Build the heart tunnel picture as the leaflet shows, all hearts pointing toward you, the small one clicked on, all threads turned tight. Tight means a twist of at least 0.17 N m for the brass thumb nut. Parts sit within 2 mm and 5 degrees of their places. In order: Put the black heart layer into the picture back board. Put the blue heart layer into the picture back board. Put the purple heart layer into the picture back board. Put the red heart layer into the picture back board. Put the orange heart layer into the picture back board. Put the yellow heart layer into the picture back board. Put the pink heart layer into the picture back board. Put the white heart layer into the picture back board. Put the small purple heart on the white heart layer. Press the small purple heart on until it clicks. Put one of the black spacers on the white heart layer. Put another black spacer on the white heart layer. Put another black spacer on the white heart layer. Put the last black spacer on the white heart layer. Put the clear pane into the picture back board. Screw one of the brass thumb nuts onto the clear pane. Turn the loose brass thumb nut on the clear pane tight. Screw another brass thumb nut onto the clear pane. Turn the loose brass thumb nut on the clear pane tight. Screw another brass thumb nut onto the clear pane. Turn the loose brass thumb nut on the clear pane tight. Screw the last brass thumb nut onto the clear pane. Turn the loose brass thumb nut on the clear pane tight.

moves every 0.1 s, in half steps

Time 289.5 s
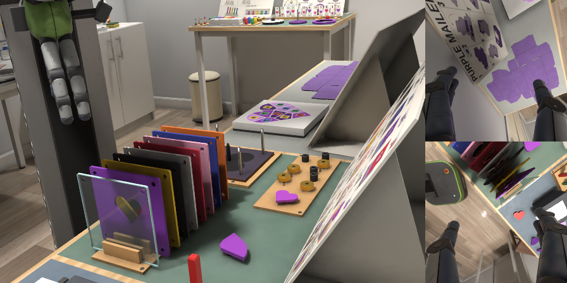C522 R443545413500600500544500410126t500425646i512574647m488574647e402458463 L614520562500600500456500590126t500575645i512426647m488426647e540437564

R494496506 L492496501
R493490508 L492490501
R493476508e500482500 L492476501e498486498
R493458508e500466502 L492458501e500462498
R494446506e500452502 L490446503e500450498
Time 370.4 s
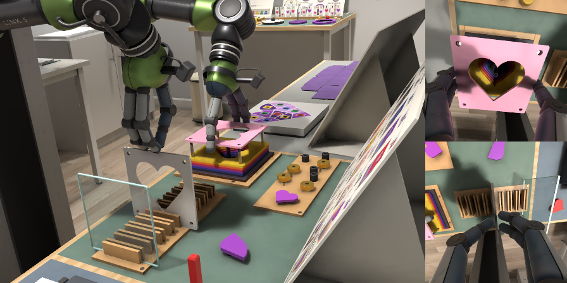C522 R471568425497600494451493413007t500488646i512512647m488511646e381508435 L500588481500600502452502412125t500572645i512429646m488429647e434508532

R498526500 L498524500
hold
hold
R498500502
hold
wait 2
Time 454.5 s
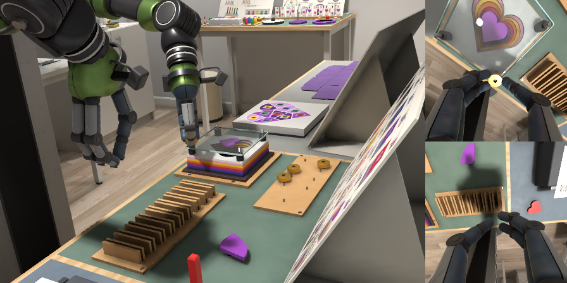C522 R459563404500600500450500413007t500487645i512511646m488511646e378508437 L481586476500600503503503400016t500517645i512483646m488484646e419505546

L496496498500632500500
L496496500500640502500i500511496m500510497
L496496502500642502500t500487495i500512496m500511497
L498498502500644502500
L498496502500644502500
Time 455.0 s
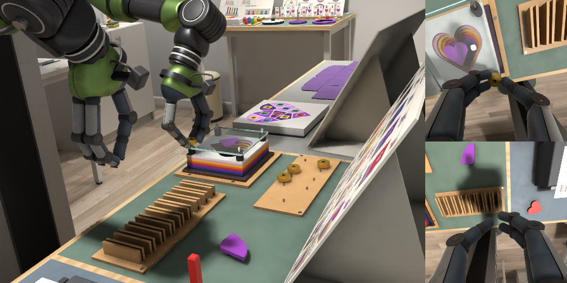C522 R459563404500600500450500413007t500487645i512511646m488511646e378508437 L481586476503600501418503443014t500516644i512484646m488484646e428507537

L498496504500642500500
L498498506499642492500
L496498506495642484500
L495498508493642480500
L498498506495642480500
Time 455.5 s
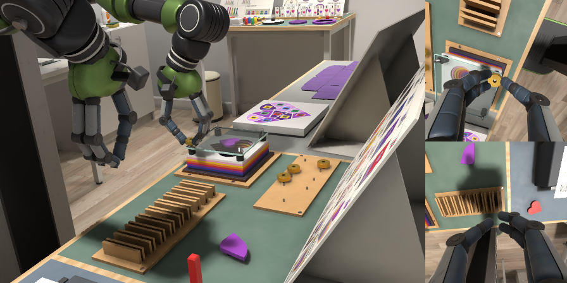C522 R459563404500600500450500413007t500487645i512511646m488511646e378508437 L481586476509599493409511541014t500516644i512484646m488485646e434508534

L500498506501642486500
L502498502510642495500
L504498500520642503500
L504496498526642508500
L504496498522642503500
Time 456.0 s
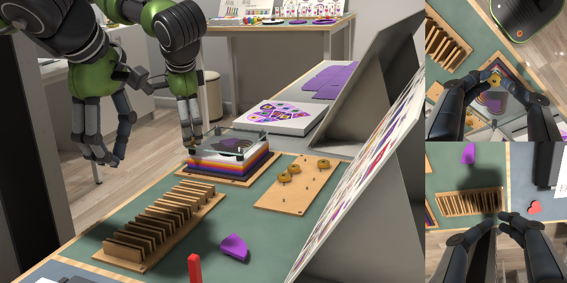C522 R459563404500600500450500413007t500487645i512511646m488511646e378508437 L482586477502600493489508599014t500515644i512484646m488484646e435508533

L502498498514642501500
L502498500506642498500
L500498500502642498500
L500498500500642498500
L500498500500642500500
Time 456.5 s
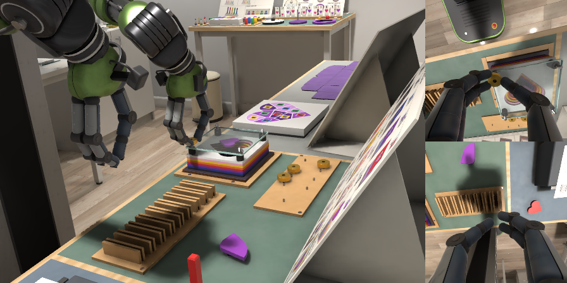C522 R459563404500600500450500413007t500487645i512511646m488511646e378508437 L482586476498600499580502560014t500516644i512484646m488485646e431507541

L498498498500642500500
L498498498498638498500
L496498500498620498500
L496498500496592498500
L498498500498556498500
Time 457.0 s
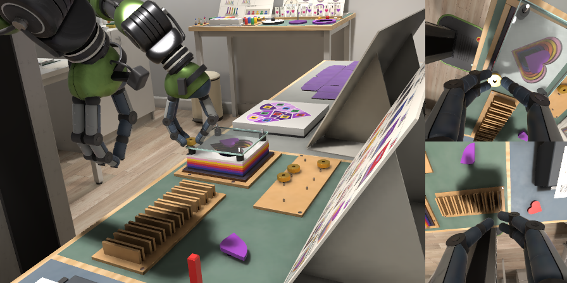C522 R459563404500600500450500413007t500487645i512511646m488511646e378508437 L482586476498600502596503472014t500516644i512484646m488485646e425505551

hold
L498498502498508500500
L498498502498502500500
hold
Lt500488495m500511495
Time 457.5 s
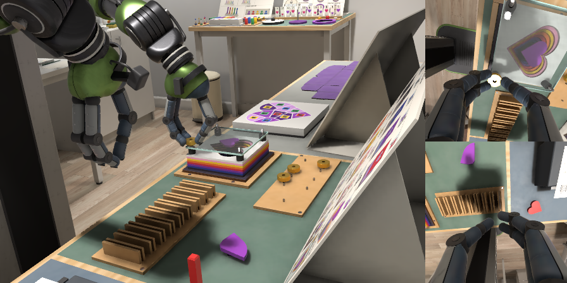C522 R459563404500600500450500413007t500487645i512511646m488511646e378508437 L482586476498600501592502461014t500516644i512484646m488485646e423504552

L498498502500498500500t500494498i500506498m500506498
L498500502500494500500t500499500i500501500m500500501
L498498502500484500500t500501500i500498500m500498500
L500498502500466500500t500502500i500497500m500497500
L500498502500438500500t500503500i500496500m500496500
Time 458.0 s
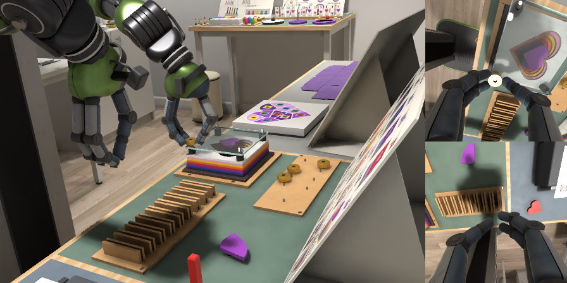C522 R459563404500600500450500413007t500487645i512511646m488511646e378508437 L482586476498600501596502472020t500519645i512482646m488482647e424505552

L500498502500404500500t500505500i500495500m500495500
L500496502500378500500t500505500m500496500
L500494502500362500500t500503500
L500494504500358500500
L498496504502358500500m500499500
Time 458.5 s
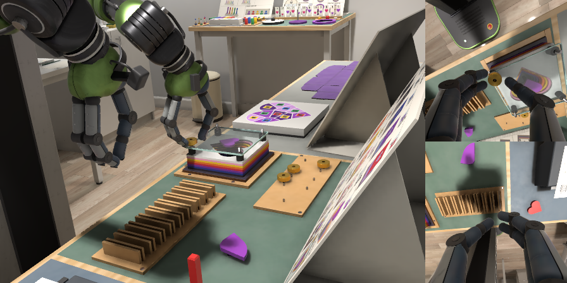C522 R459563404500600500450500413007t500487645i512511646m488511646e378508437 L482585476498600497582503558029t500524645i512478646m488478647e430507543

L496496504502358500500
L496498502502358502500
L494498504496358502500
L494498504486358499500
L492500505478358497500
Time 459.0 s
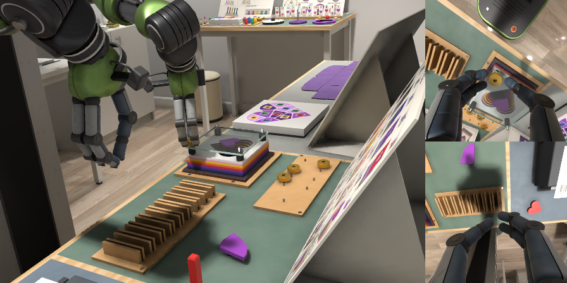C522 R459563404500600500450500413007t500487645i512511646m488511646e378508437 L481585477503600493492508599029t500524645i512477646m488477647e435508533

L494500504478358497500
L494498504484358501500
L496498500493358510500
L498498498503358516500
L500498494509358523500
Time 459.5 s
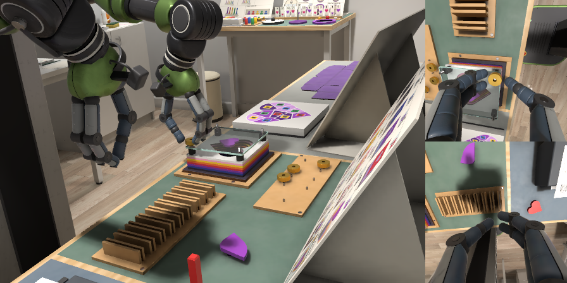C522 R459563404500600500450500413007t500487645i512511646m488511646e378508437 L481585476509599493411511543029t500524645i512477646m488477647e434508534

L500498496511358523500
L500498496505358516500
L498498498501358508500
L496500500500358502500
L498500500498358500500
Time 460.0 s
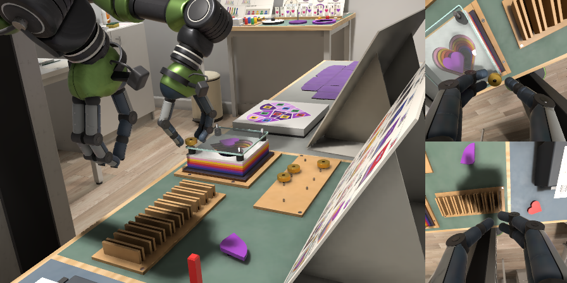C522 R459563404500600500450500413007t500487645i512511646m488511646e378508437 L481585475502600502416503445029t500524645i512477646m488477647e431508535

L500500500498358500500
L502500500498358500500
L502502500498358498500
L502502502498370498500
L500502502498394496500
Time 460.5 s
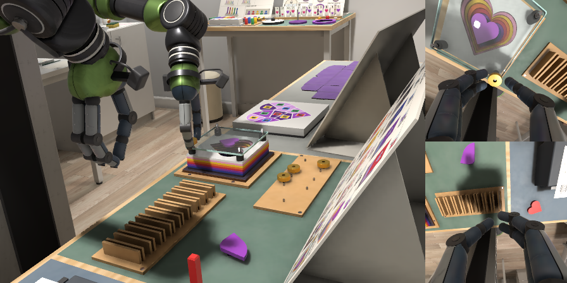C522 R459563404500600500450500413007t500487645i512511646m488511646e378508437 L481586476498600503501503400029t500524645i512477646m488477647e420505545

L500500502498426496500
L500500502498460496500
hold
hold
hold
hold
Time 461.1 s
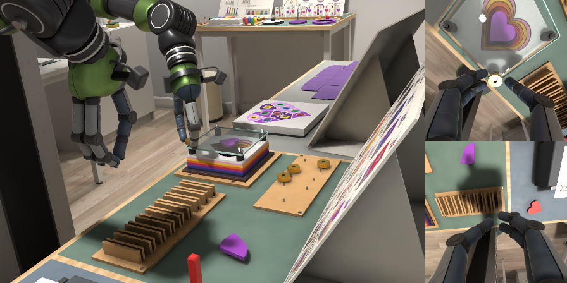C522 R459563404500600500450500413007t500487645i512511646m488511646e378508437 L482586476499600502526502403029t500524645i512477646m488477647e418504548

Lt500492500i500508500m500509500
L498498502500504500500t500489500i500512500m500512500
L498498502502522500500t500499500i500501500m500502500
L498498500502548500500t500495498i500503498m500503498
L496498500500584500500t500488494i500507496m500507496
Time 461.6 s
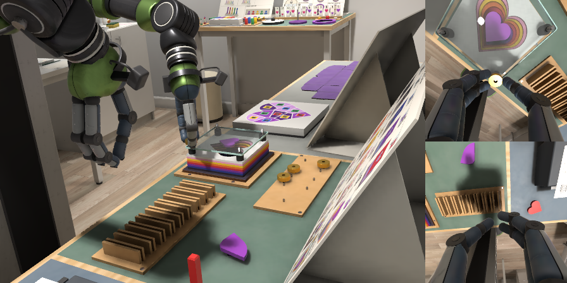C522 R459563404500600500450500413007t500487645i512511646m488511646e378508437 L482586476500600503510503401017t500518645i512484646m488484646e418505547

L496498498500614500500t500485494i500511496m500511496
L496496498498634500500
L496496500498642502500i500511496m500511496
L496496500500642502500
L498496502500642502500
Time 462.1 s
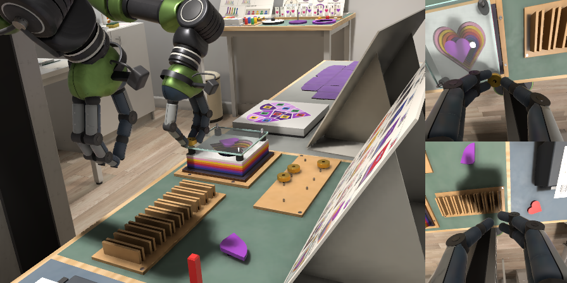C522 R459563404500600500450500413007t500487645i512511646m488511646e378508437 L481586476503600501424503435014t500516644i512484646m488484646e426507539

L498496502502642502500
L498496504502642500500
L498498506499642492500
L496498506493642484500
L495498508491642479500
